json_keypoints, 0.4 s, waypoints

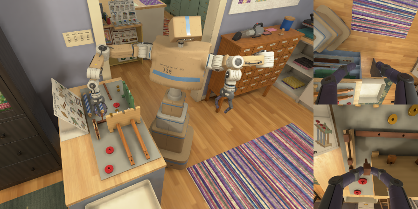R 475 -441 147, 21 17 -96, -65 76 -1, 9, tips 0 -10 145, 0 15 146. L 321 351 299, 17 0 -99, 61 79 10, 44, tips 0 30 146, 0 -30 146. Base. Camera 1245 163 1116, -70 -18 -69, -28 96 3
{"right": {"points": [449.8, -460.8, 262.5, 484.3, -451.7, 147.0, 465.5, -429.6, 146.8], "thumb": [0.0, -10.5, 144.8], "index": [0.0, 15.1, 145.7]}, "left": {"points": [300.1, 350.7, 417.7, 340.0, 375.6, 302.7, 301.0, 325.4, 296.1], "thumb": [0.0, 30.4, 145.7], "index": [0.0, -30.0, 146.4]}, "base": [0.0, 0.0, 0.000]}

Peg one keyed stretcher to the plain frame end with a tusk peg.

{"right": {"points": [403.2, -389.7, 281.0, 436.9, -374.6, 166.3, 424.0, -359.3, 166.3], "thumb": [0.0, 15.5, 129.0], "index": [0.0, -25.2, 119.2]}, "left": {"points": [300.0, 350.9, 417.5, 340.5, 375.7, 302.7, 301.6, 325.4, 295.9], "thumb": [0.0, 30.7, 145.7], "index": [0.0, -30.1, 146.4]}, "base": [0.0, -0.2, 0.001]}
